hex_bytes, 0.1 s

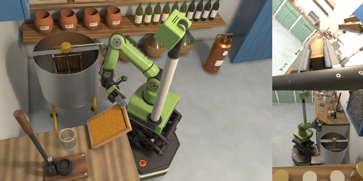R 54 1014 735, 46 -14 -88, -56 -81 -16, 28. Camera 2001, 8 77 64, 99 -11 0

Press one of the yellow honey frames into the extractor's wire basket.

7F48CD8017D77ED8E3FFE
